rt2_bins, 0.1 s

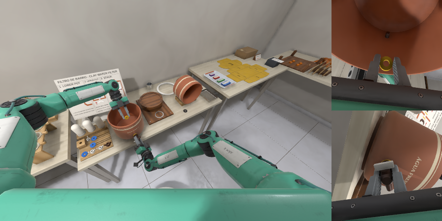R 508 204 54, 82 57 1, -32 45 83, 21. L 601 269 190, -44 -32 -84, 58 -82 0, 25. Base. Head 0 48. Camera 134 2 770, 67 0 -75, 0 -100 0

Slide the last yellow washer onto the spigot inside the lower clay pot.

0 128 128 128 128 128 128 255 125 126 109 128 128 128 200 128 128 128 128 128
